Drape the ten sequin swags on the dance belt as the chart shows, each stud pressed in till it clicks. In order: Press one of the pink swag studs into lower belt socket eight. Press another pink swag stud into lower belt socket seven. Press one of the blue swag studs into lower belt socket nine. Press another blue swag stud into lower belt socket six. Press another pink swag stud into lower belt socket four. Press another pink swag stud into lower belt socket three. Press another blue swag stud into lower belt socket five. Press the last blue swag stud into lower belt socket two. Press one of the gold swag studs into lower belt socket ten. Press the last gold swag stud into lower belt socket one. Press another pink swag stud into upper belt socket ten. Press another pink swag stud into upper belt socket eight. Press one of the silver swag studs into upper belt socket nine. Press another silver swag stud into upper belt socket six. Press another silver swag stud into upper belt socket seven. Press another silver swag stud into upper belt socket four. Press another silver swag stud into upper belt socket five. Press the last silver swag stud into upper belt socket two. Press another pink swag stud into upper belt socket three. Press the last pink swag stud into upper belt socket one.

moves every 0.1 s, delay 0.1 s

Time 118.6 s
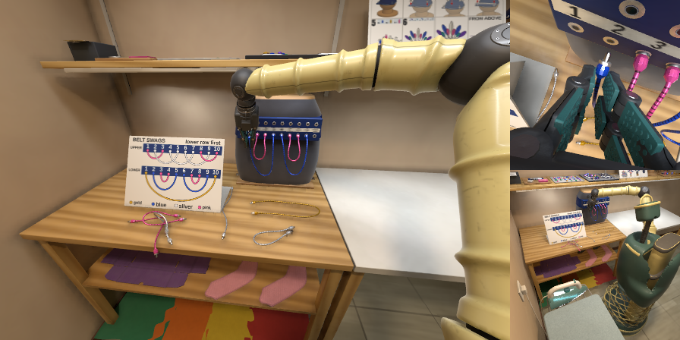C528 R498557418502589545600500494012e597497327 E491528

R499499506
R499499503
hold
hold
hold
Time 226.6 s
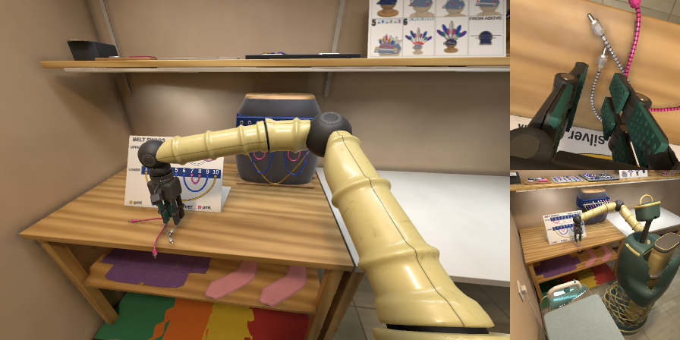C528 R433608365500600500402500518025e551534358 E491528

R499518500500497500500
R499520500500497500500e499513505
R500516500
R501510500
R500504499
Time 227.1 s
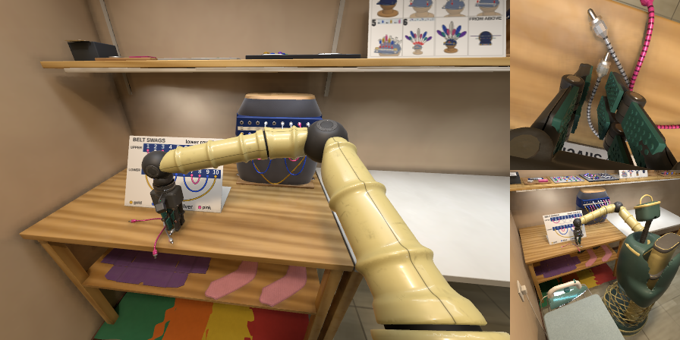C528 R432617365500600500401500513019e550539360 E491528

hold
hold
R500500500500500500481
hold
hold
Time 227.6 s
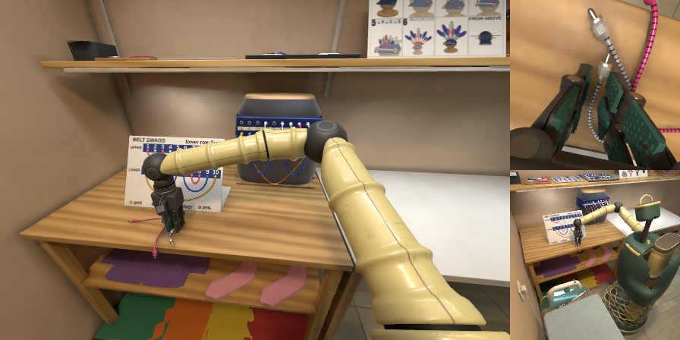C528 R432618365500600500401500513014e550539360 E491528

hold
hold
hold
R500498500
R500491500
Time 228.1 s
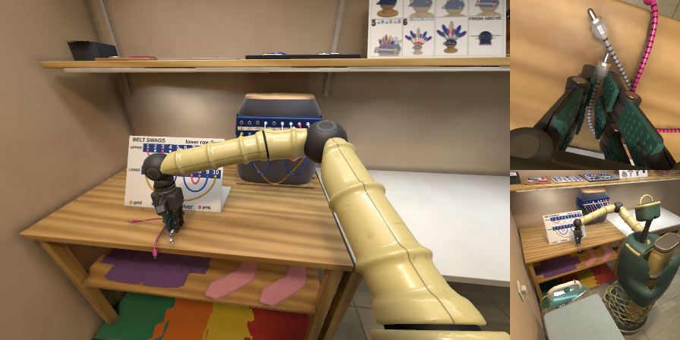C528 R432618365500600500401500513012e550539360 E491528

R500481500500501500500
R500465502500508500500e502484494
R501453506501517500500e503475490
R503455509503528500500e502469487
R503463511504537500500e500468485
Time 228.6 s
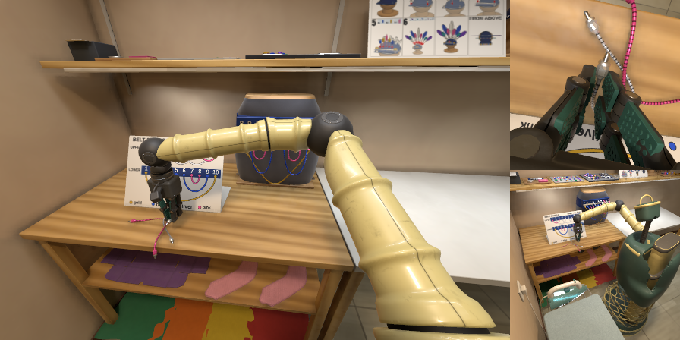C528 R432603366499600501403499526012e551531357 E491528

R503470513504541501500e499470485
R503472513504542501500e499471484
R503472513504542502500e498471483
R502471512504542503500e498471482
R502471511505542503500e498472482
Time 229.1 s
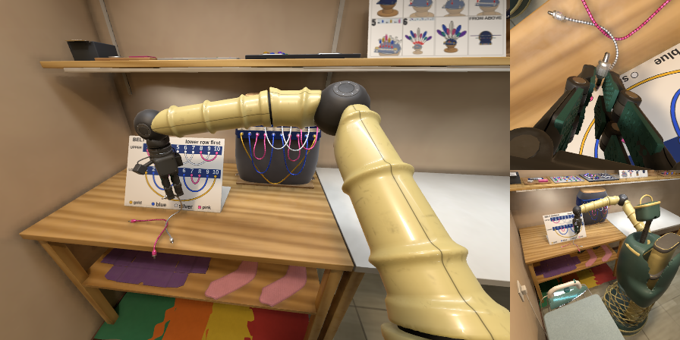C528 R434586373501600508448494585012e551515348 E491528

R502471509505541504500e497472481
R502470508505541505500e497472479
R502468506504542505500e496472477
R502468505504542506500e495472476
R501468504505541506500e494473475
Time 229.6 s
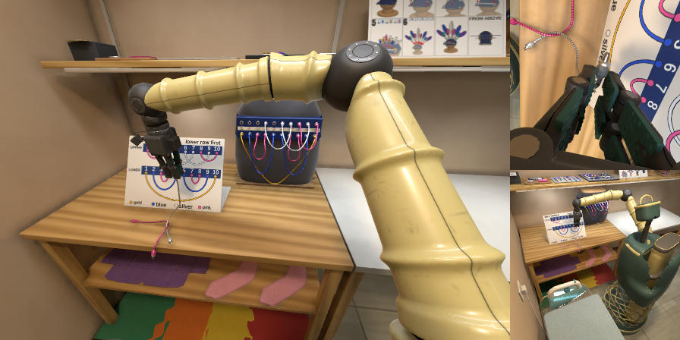C528 R436569378501599515526485595012e549499337 E491528

R500467502505541507500e493473474
R500467501505541508500e492474473
R500467501505541508500e492475472
R500467500505541509500e490476471
R500467500505539509500e491478471
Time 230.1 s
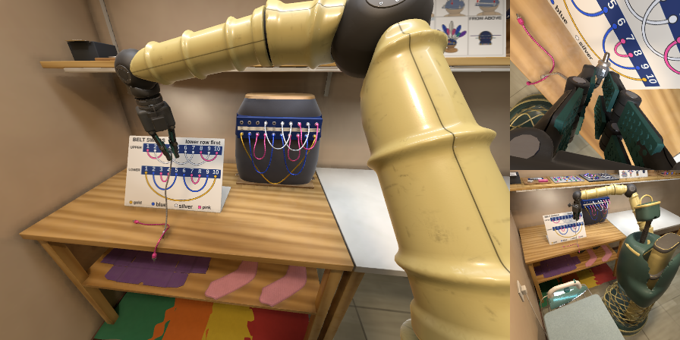C528 R436551380502597522588487546012e545485323 E491528

R500470500505535508500e490481474
R500478500504526506500
R500487500502517504500
R500494501501508502500
R500498501500502501500
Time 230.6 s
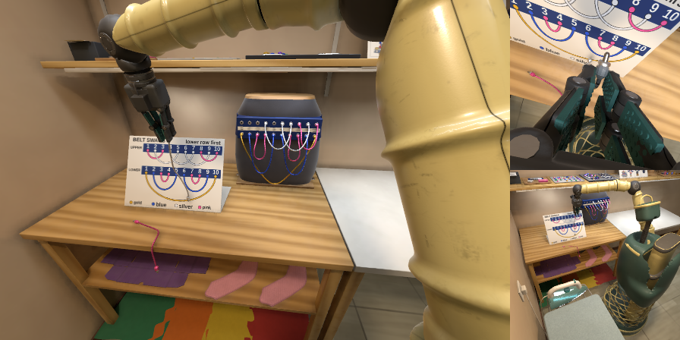C528 R436538380504596527600499491012e541476311 E491528

hold
hold
R499499499
hold
hold
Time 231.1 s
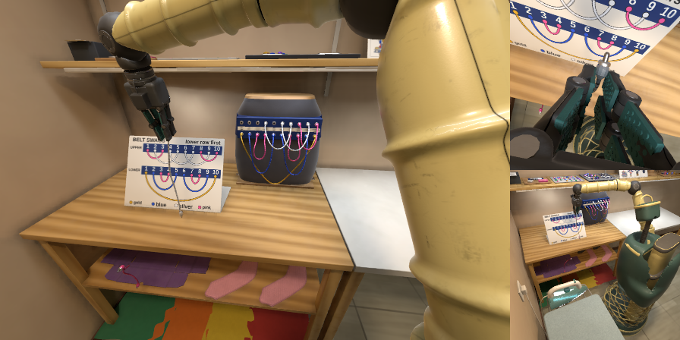C528 R436537380503596527599500489012e541476310 E491528

R500499499
hold
hold
hold
hold
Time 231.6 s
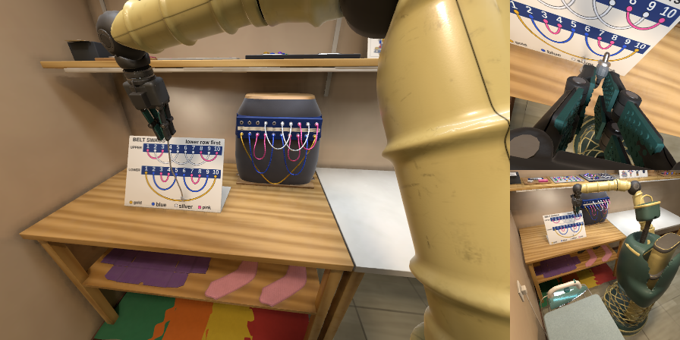C528 R436537380503596527599500489012e541476310 E491528

R500500500
hold
hold
hold
hold
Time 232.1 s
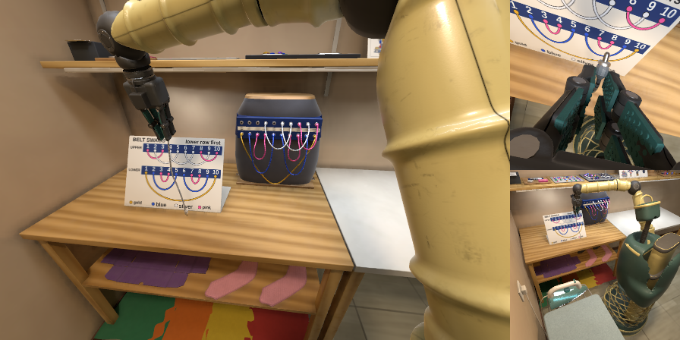C528 R436537380503596527599500489012e541476310 E491528

hold
hold
hold
hold
hold
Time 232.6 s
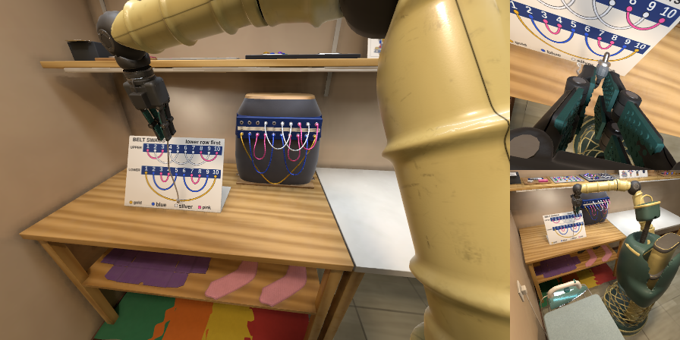C528 R436537380503596527599500489012e541476310 E491528

hold
hold
hold
hold
hold
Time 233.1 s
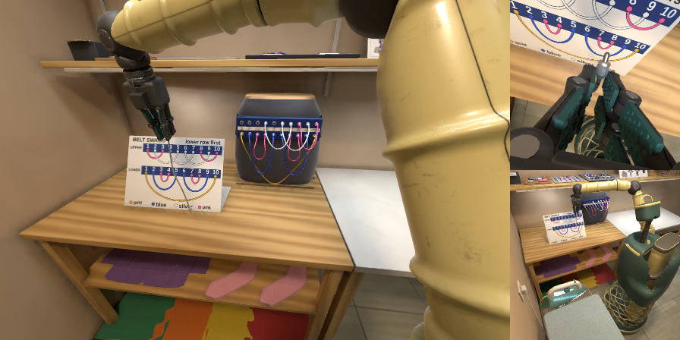C528 R436537380503596527599500489012e541476310 E491528

hold
hold
hold
hold
hold
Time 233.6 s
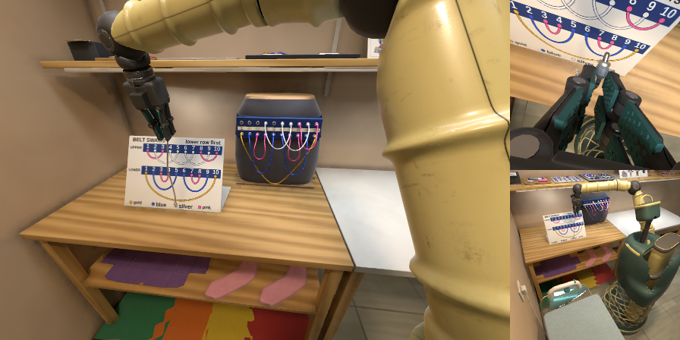C528 R436537380503596527599500489012e541476310 E491528

hold
hold
hold
hold
hold
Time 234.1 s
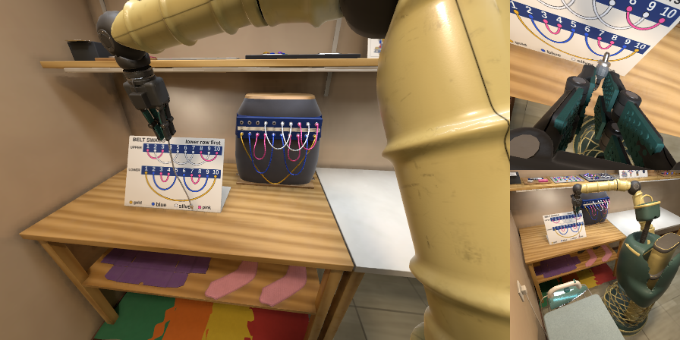C528 R436537380503596527599500489012e541476310 E491528

hold
hold
hold
hold
hold
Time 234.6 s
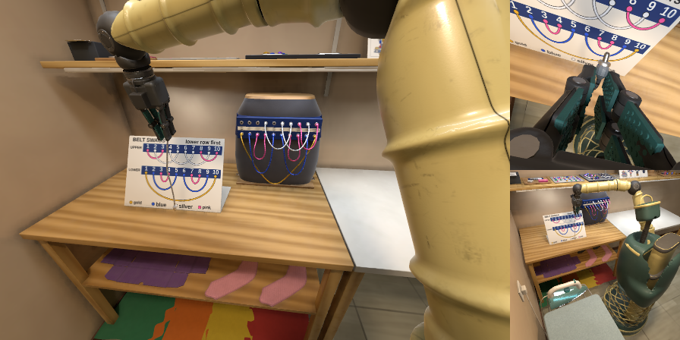C528 R436537380503596527599500489012e541476310 E491528

hold
hold
hold
hold
hold
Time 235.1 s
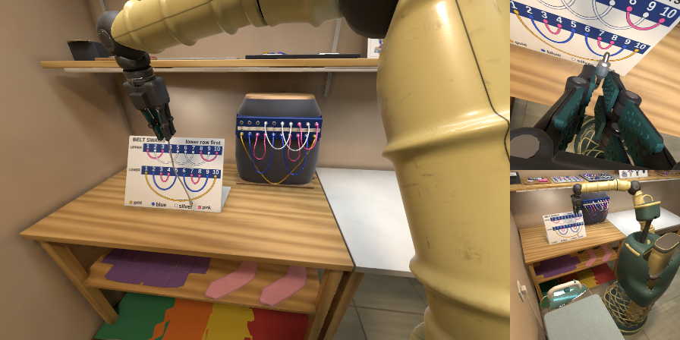C528 R436537380503596527599500489012e541476310 E491528

hold
hold
hold
hold
hold
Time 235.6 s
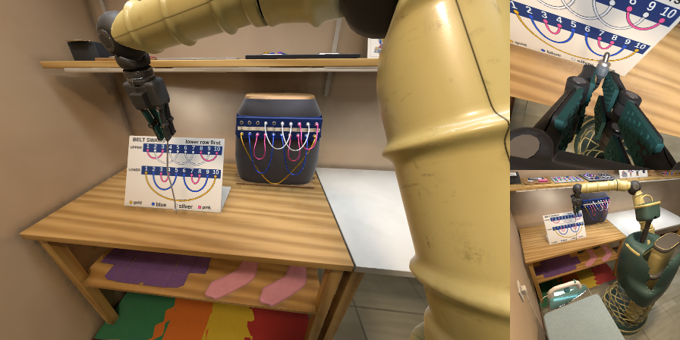C528 R436537380503596527599500489012e541476310 E491528

hold
hold
hold
hold
hold
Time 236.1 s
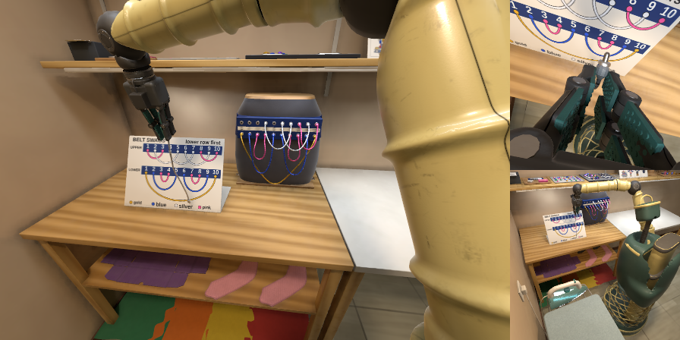C528 R436537380503596527599500489012e541476310 E491528

hold
hold
hold
hold
hold
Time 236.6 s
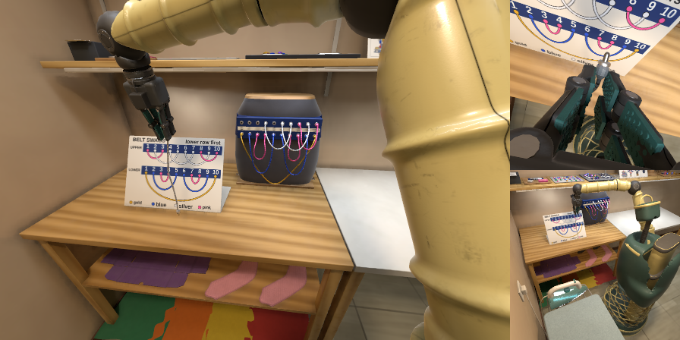C528 R436537380503596527599500489012e541476310 E491528

hold
hold
hold
hold
hold
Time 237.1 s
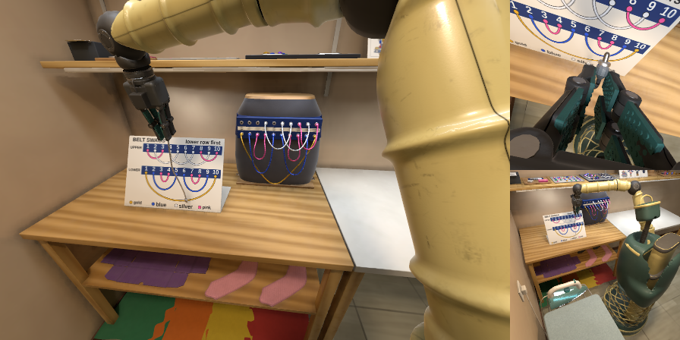C528 R436537380503596527599500489012e541476310 E491528

hold
hold
hold
hold
hold
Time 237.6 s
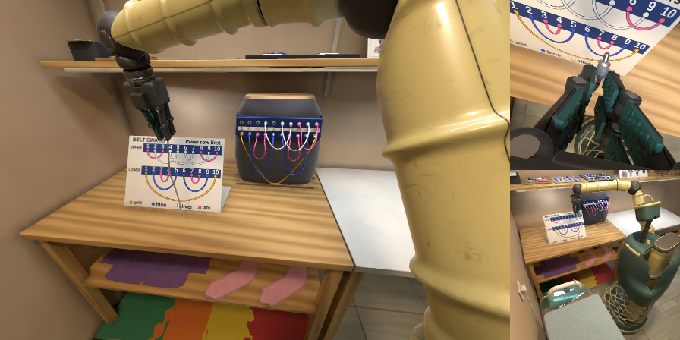C528 R436537380503596527599500489012e541476310 E491528

hold
hold
hold
hold
hold
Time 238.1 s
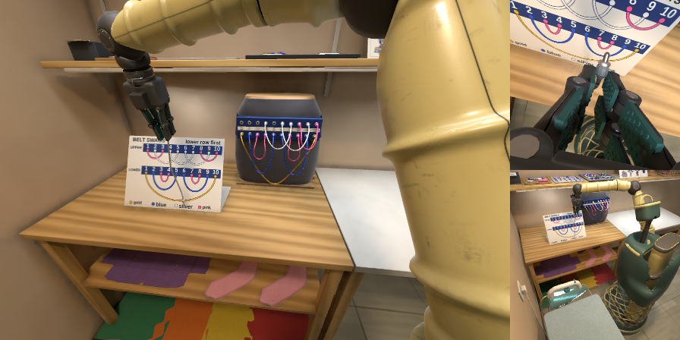C528 R436537380503596527599500489012e541476310 E491528

hold
hold
hold
hold
hold
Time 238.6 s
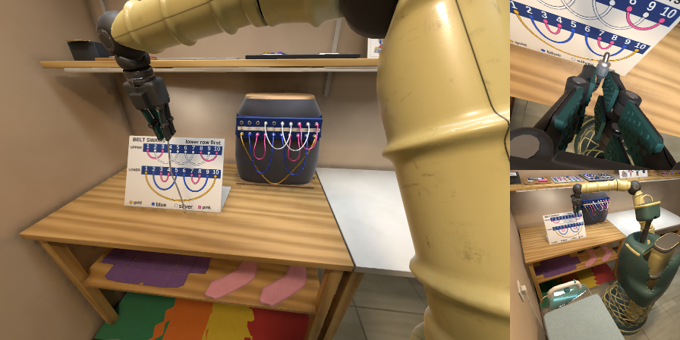C528 R436537380503596527599500489012e541476310 E491528

hold
hold
hold
hold
hold
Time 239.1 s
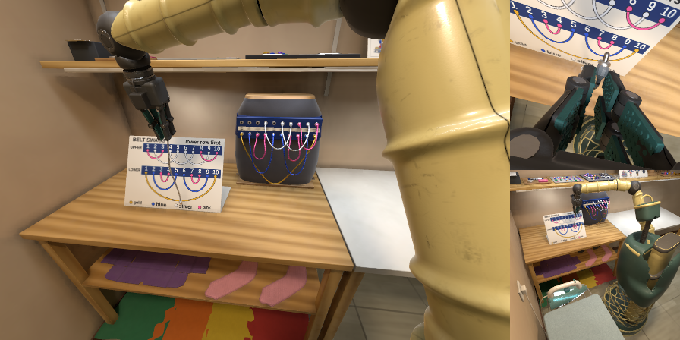C528 R436537380503596527599500489012e541476310 E491528

hold
hold
hold
hold
hold
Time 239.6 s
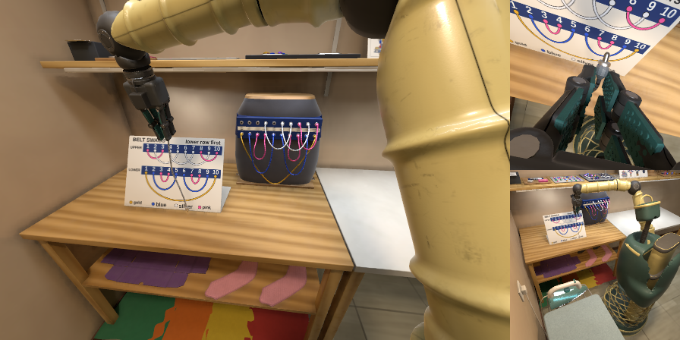C528 R436537380503596527599500489012e541476310 E491528

hold
hold
hold
hold
hold
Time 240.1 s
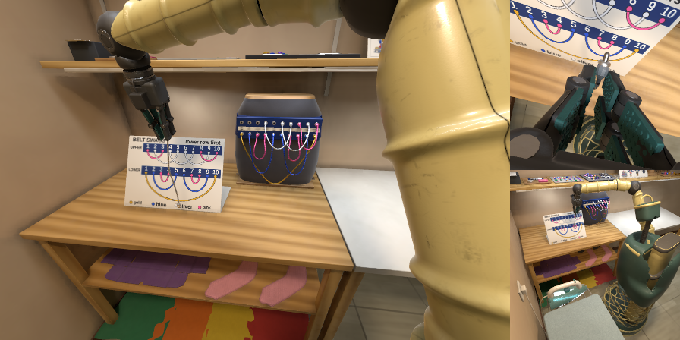C528 R436537380503596527599500489012e541476310 E491528

hold
hold
hold
hold
hold
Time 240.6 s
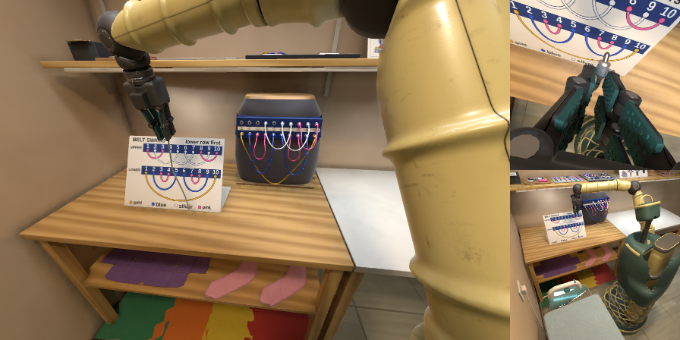C528 R436537380503596527599500489012e541476310 E491528

hold
hold
R509500499
R519499498
R530498496e529495497
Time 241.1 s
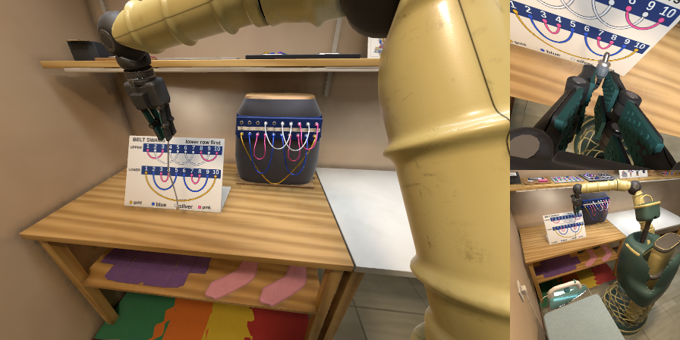C528 R438537379504596527599499489012e543475310 E491528

R536498496e535495496
R538499496e537495494
R538498495e536495493
R539499496e536496492
R539499496e535497491
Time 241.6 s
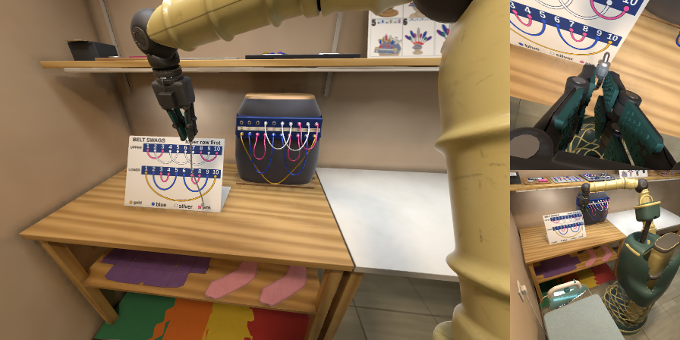C528 R456536377503596528599500489012e561472307 E491528

R539499496e535499491
R539499495501500499500e535499490
R541500495502501499500e538499487
R546501495503501499500e541500483
R554502494505500499500e548502478
